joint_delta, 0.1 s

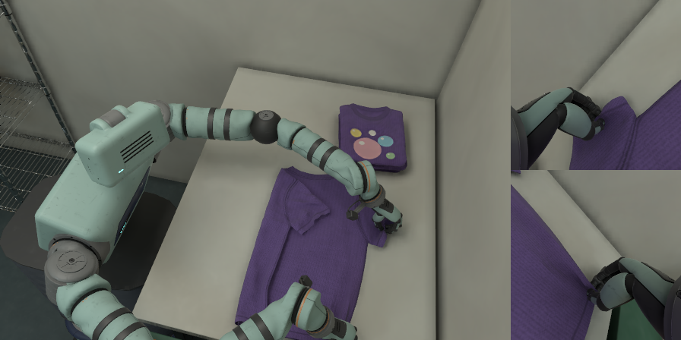R joints 100 56 -66 81 87 -83 75, 723 -174 11, 0 0 -100, 100 1 0, 2, tips 14 36 100, 17 49 102, 3 51 102. L joints 108 38 -71 46 89 -73 56, 799 145 11, 0 0 -100, -100 0 0, 0, tips 14 -36 100, 18 -48 103, 4 -50 102. Torso joints 91. Base. Camera 618 -514 1018, -15 60 -79, 97 25 0

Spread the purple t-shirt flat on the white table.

R498504500508500499504498t502514494i500489496m500495499 L497507499516499498509499t502488494i499510497m500502500 B500500500
